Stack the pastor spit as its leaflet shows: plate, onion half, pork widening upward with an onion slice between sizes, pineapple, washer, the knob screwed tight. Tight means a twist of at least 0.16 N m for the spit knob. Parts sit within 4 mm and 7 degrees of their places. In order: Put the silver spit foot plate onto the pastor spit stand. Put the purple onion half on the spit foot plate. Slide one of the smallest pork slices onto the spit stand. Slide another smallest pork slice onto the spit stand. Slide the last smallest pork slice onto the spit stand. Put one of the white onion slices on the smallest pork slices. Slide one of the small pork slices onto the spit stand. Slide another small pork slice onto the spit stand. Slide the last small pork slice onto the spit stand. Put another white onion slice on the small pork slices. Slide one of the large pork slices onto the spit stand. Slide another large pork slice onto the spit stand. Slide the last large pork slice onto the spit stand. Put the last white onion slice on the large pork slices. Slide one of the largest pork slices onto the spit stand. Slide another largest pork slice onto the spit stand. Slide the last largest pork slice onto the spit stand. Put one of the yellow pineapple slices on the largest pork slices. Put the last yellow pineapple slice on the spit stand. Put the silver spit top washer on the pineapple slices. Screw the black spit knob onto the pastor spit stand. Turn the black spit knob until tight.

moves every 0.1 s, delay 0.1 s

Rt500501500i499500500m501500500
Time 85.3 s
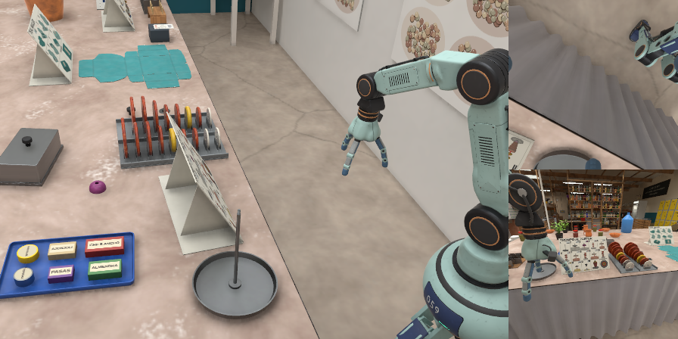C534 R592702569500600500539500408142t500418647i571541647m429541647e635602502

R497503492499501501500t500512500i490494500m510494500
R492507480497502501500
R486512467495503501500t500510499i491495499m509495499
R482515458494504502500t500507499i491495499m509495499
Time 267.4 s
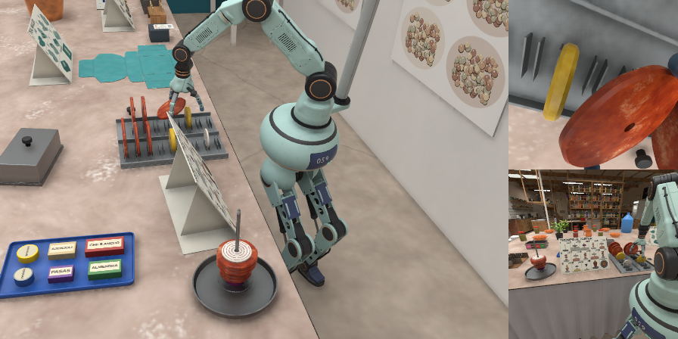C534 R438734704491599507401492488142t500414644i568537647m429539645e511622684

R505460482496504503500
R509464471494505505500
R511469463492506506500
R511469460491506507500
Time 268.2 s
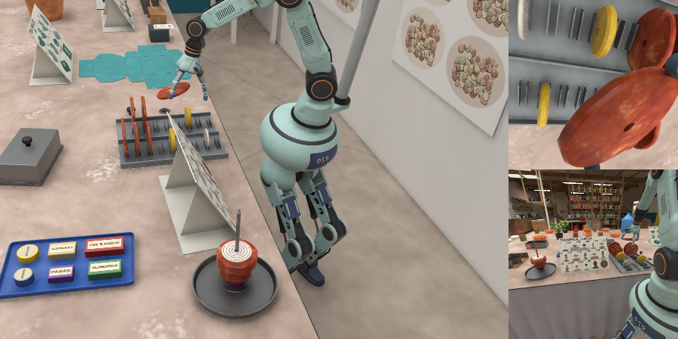C534 R445704676476597490403476501142t500414644i566537648m430539645e536605674

R512475455495495505500
R512478455497494504500
R513481454497493503500
R514482452498491503500
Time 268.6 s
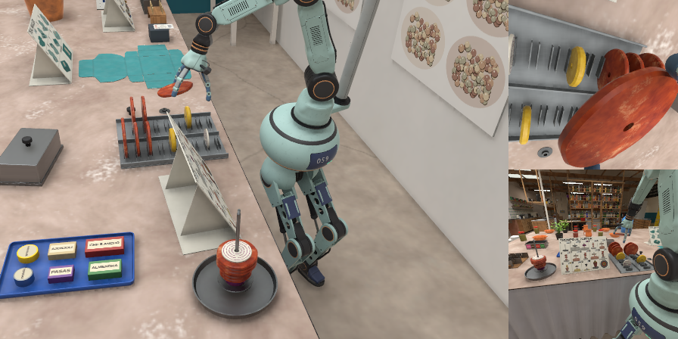C534 R450694655469594483405468496142t500414644i566536648m430539646e548601669

R514484452498489503500
R514487451499488502500
R514490452500488502500
R514491451500487501500
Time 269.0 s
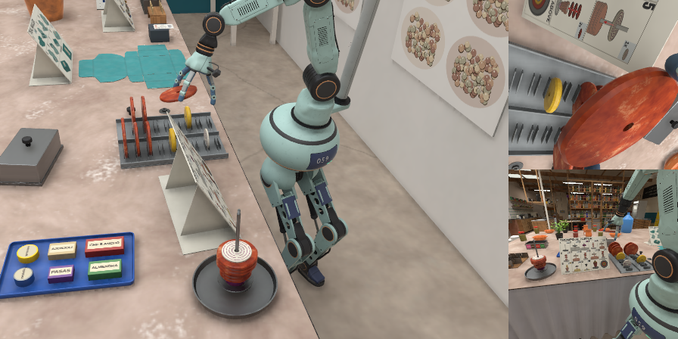C534 R457687631469592477409464479142t500414644i566536648m430539646e556600663

R515492449500486501500
R515494449501486501500
R514494450501486501500
R515495449501486501500
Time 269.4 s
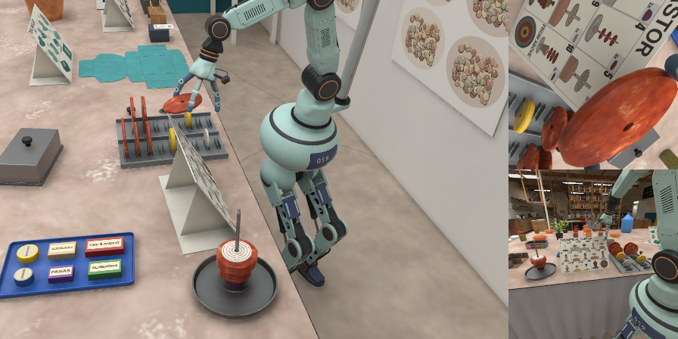C534 R463684608473593473416464459142t500414644i565536648m430539646e556602658

R516496450501486501500
R516497450501486501500
R516497450501487501500
R516498449501487501500
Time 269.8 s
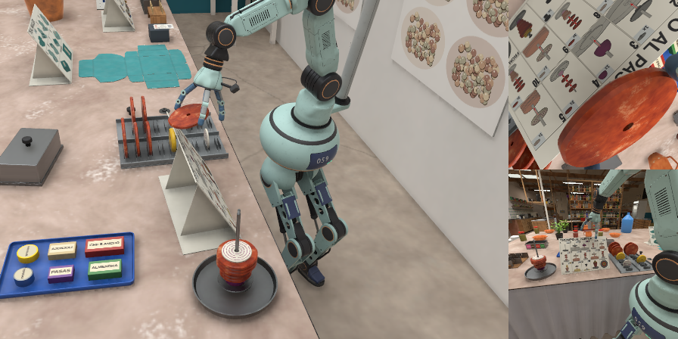C534 R469683588477593471425464444142t500414644i565536648m430539646e555604653

R517498451501487502500
R517498451501488502500
R518498450500489502500
R518499450500489502500
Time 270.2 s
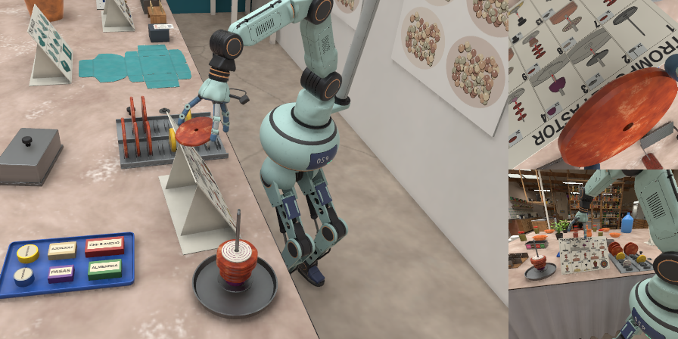C534 R477682563481593469439464429142t500414644i565536648m430539646e552610641

R518499452499489502500
R519499451498489502500
R520500451498490502500
R520501450497491503500
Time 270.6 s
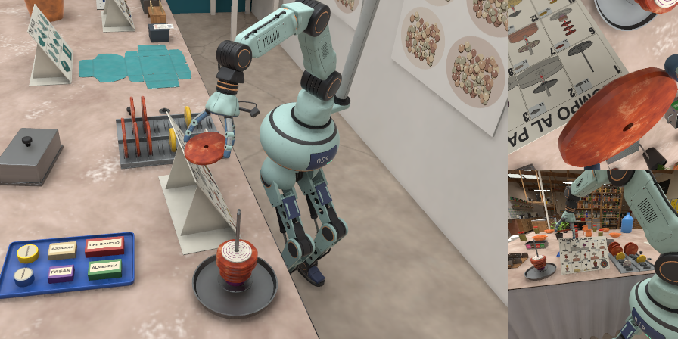C534 R484682544483593467451463421142t500414644i565536648m430539646e550615634

R520501451496491503500
R520500452495492503500
R520500452495493503500
R519500455494493503500
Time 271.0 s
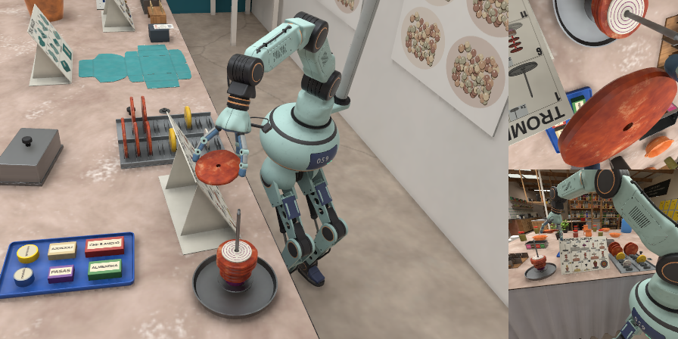C534 R494682520484590460464457417142t500414644i565536648m430539646e549627620

R517501459493494503500
R512500469494496502500
R508499479496497502500
R503499490497499501500
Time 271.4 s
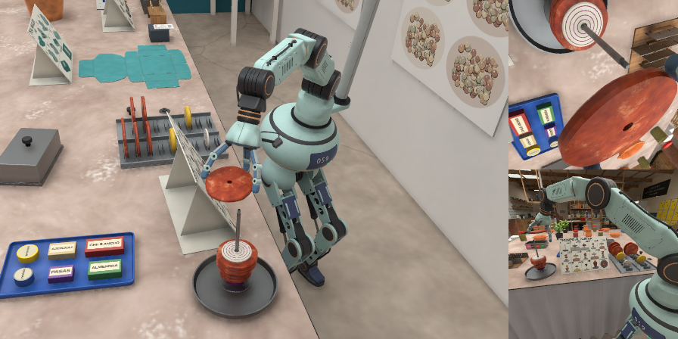C534 R500682505484586453472450418142t500414644i565536648m431539646e548635613

R501499497
hold
hold
R505500493
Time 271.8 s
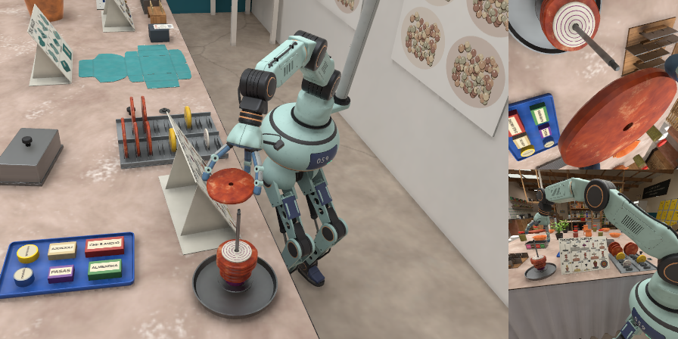C534 R500682504483586451472449419142t500414644i565536648m431539646e549635613

R511500484
R514501479
R515501478
R513500481
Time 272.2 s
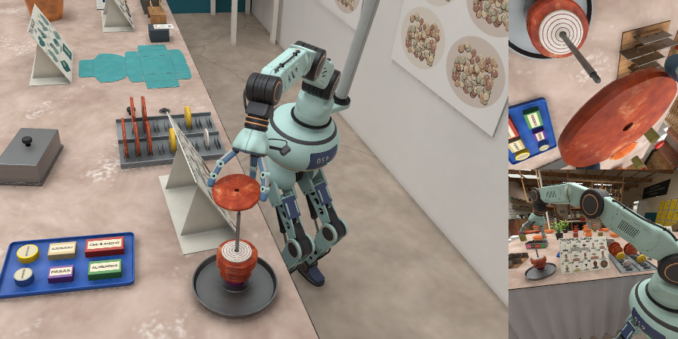C534 R504682497483586452472449419142t500414644i565536648m431539646e548641608

R509500486
R505500492e494532488
Re497515495
hold
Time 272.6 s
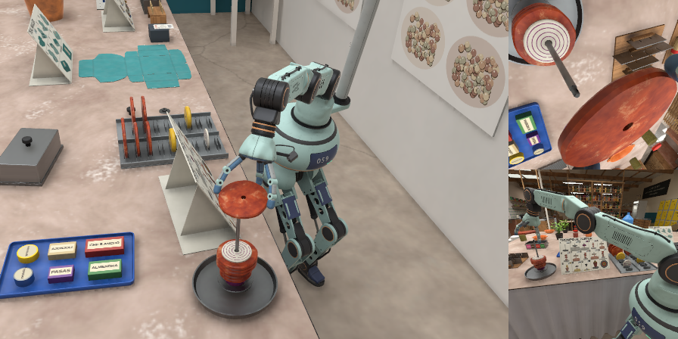C534 R508683492483586451472449419142t500414644i565536648m431539646e546658600

hold
R498505502499499500500
R497511505498499500500
R497513510497500501500
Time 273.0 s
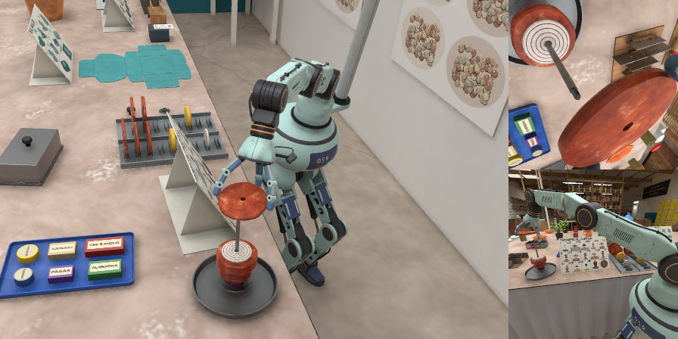C534 R507685493484585450472448419142t500414644i565536648m431539646e549648604

R495517511497500501500
R495520512497500500500
R496518510497501500500
R498512507
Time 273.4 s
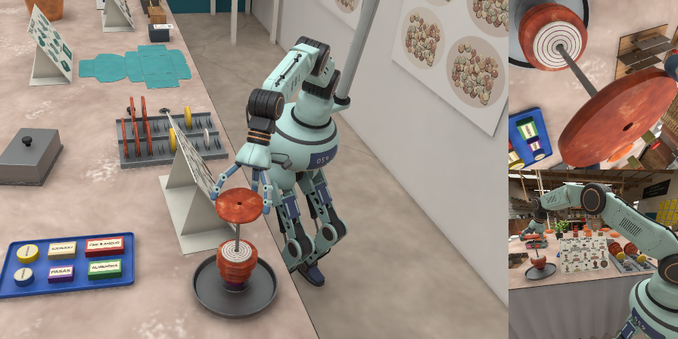C534 R505692497483583447472444422142t500414644i565536648m431539646e551638609

R499506504499500500500
hold
hold
hold
